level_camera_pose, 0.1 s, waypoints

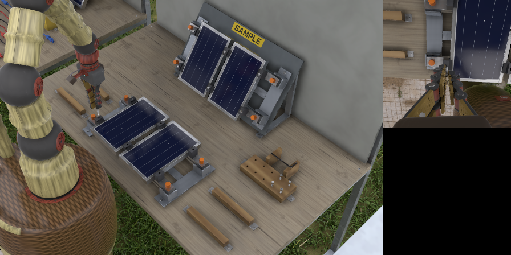R -352 1304 1352, 0 100 -1, 74 0 -67, 4. Base. Camera 1475, 0 73 69, 100 0 0
R412826588500600499574500433004 B500500500

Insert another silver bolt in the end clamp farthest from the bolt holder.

R412828588499600500574500433000 B500499500
